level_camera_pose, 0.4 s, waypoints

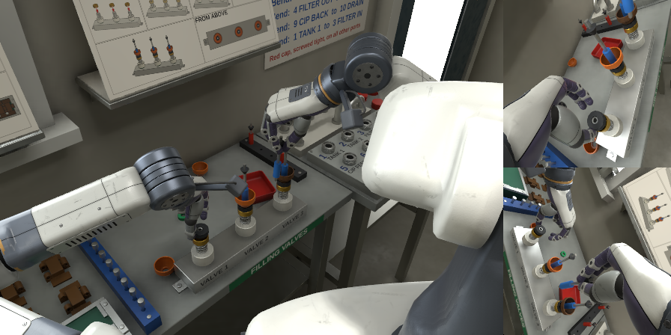R 56 431 627, -7 97 24, -99 -11 12, 0, tips 15 41 124, 24 51 125, 6 53 125, -10 42 60, -21 40 54. L -105 560 551, 0 100 0, -4 0 -100, 37, tips 7 -21 124, 23 -72 125, 7 -72 125, -9 -40 65, -21 -39 59. Base. Camera 1484, 0 61 79, 100 0 0
R514608407493597524401489512000t500500500i500500500m500500500r500500500l500500500 L474640388500600500496500400037t500500500i500500500m500500500r500500500l500500500 B500500500

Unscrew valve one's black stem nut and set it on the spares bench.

Rt501504499i499498499m500498499r500500499 L475639385500600500496500400033t508501500i500504500m500504500l501500500
